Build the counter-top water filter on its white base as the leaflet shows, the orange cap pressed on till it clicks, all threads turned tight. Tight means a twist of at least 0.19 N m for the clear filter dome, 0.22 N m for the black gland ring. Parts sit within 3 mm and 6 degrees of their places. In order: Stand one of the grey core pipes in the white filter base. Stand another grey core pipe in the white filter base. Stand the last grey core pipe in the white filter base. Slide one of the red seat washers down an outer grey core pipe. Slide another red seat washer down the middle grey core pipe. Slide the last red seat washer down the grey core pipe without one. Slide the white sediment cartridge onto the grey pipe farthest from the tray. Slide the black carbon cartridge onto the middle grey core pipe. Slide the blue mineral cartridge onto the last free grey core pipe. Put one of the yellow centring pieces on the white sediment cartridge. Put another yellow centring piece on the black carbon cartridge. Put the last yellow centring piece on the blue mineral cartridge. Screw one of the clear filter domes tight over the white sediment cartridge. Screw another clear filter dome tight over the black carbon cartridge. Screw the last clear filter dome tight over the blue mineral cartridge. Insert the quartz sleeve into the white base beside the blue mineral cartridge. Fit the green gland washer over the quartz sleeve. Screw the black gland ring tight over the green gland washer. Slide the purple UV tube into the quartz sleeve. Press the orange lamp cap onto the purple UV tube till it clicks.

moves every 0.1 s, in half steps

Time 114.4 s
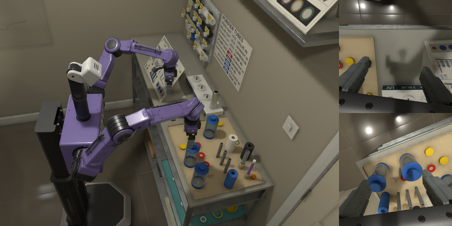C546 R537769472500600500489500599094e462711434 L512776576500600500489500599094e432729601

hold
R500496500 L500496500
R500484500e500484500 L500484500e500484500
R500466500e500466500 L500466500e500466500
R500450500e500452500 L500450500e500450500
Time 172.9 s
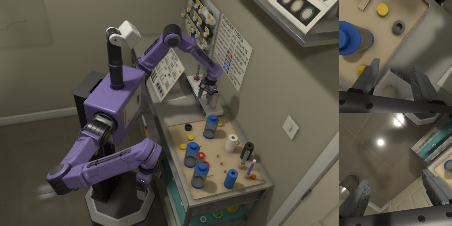C546 R492742389500600500533500594094e418726385 L567791562485598487431499572058e512683564

L498504343491496507500
L498510352492496508500
L497536365493496506500
L499566372491498505500
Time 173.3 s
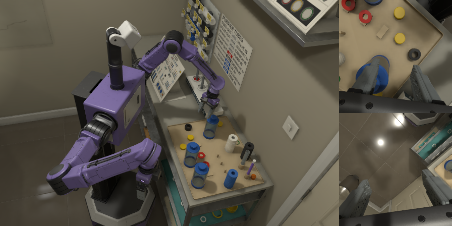C546 R492742389500600500533500594094e418726385 L566793539481597483430498571058e513685555

L499590376491498505500
L501600377491498505500
L500604374492496503500
L499604376492496503500
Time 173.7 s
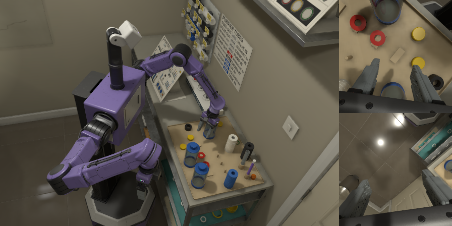C546 R492742389500600500533500594094e417726385 L566813514477595479428498570058e523697545

L497596386492496503500
L497586402
L500572433496498500500
L501558461
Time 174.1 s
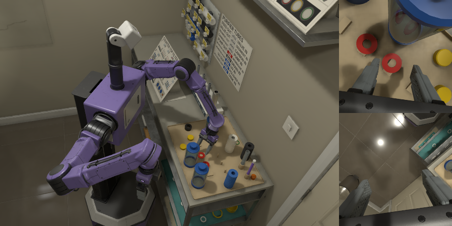C546 R492742389500600500533500594094e417726385 L566828498476594477428499569058e529712536

L502536486
hold
hold
hold
hold
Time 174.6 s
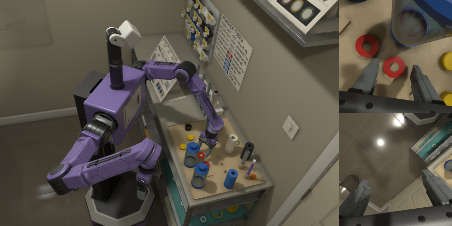C546 R492742389500600500533500594094e418726385 L566831497476594476427499569058e531715536

L502512501
L502522501
L500528500
L500526500
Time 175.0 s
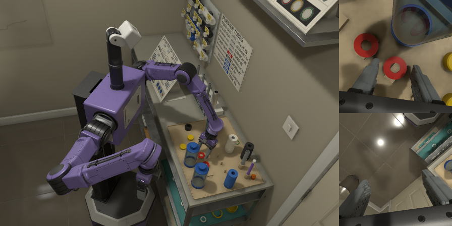C546 R492742389500600500533500594094e417726385 L566834497476594476427500569058e532718535

hold
hold
L500500500
L500500500500500500460
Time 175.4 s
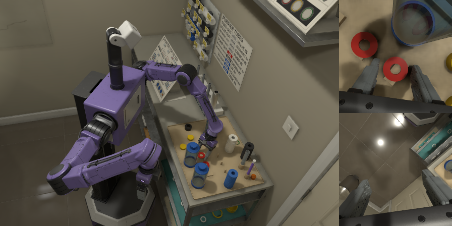C546 R492742389500600500533500594094e418726385 L566836497476594476427500569058e532719535

L500500500500500500460
L500500500500500500460
L499500502500500500490
L499500502500500500490
L500500500500500500490
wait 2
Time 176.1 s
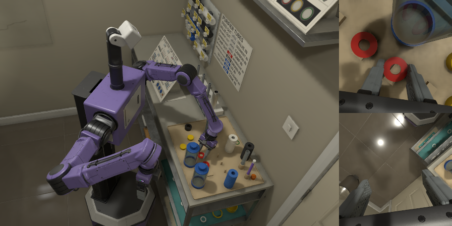C546 R492742389500600500533500594094e418726385 L566836497476594476427500569042e532719535

hold
hold
L501478509e491480501
L501454518
L504424538500498500500
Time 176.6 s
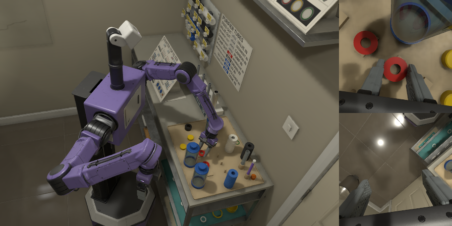C546 R492742389500600500533500594094e418726385 L566831499477594476427500569042e531716536

L502408557
L505394578
L504386590499498502500
L506384600
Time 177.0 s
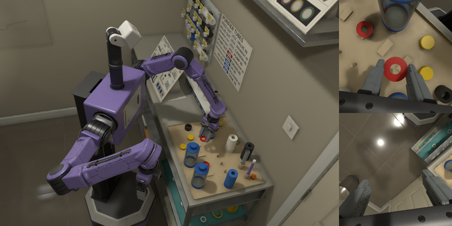C546 R492742389500600500533500594094e418726385 L567815511477594475426500568042e526701544

L506388606501498503500
L507398613501498503500e458438560
L508410622501496503500
L510430634
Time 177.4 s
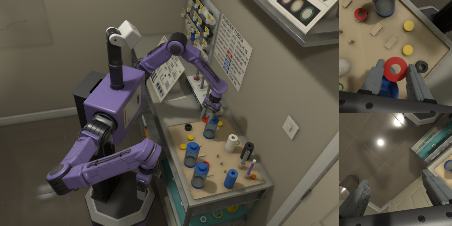C546 R492742389500600500533500594094e418726385 L568794534478594474425500566042e518689556

L510450645502496501500
L511472652
L509486655502496501500
L509496655
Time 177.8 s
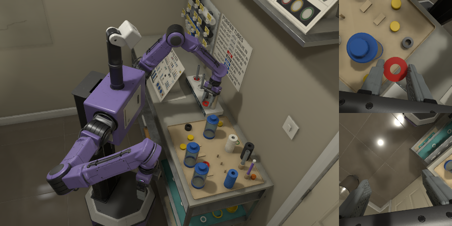C546 R492742389500600500533500594094e417726385 L570789561478594474423500564042e516685569

L511500656502496501500
L511504656502496501500
L511504658502496501500
L511504658502496501500
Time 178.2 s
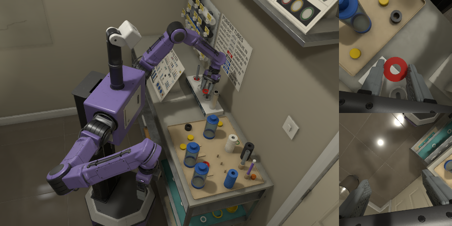C546 R492742389500600500533500594094e417726385 L572789589479594473422500562042e518688583

L511504658
L511504658502496501500
L509504655
L509504651503496499500
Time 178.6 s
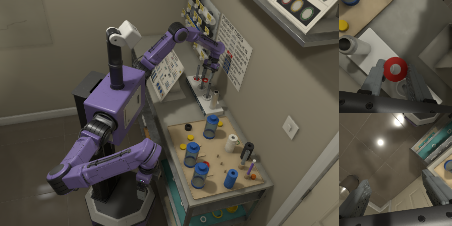C546 R492742389500600500533500594094e417726385 L574789616479594472420500561042e521696596

L508504642503496499500
L508506622
L506510596502498501500
L505522562
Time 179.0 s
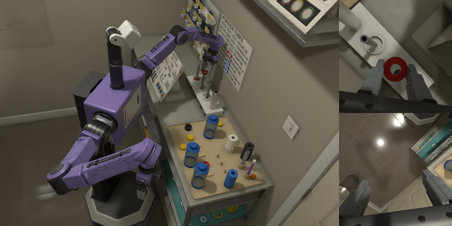C546 R492742390500600500533500594094e417726385 L576790636480594472419500559042e523706607

L501532533
L501526513
hold
hold
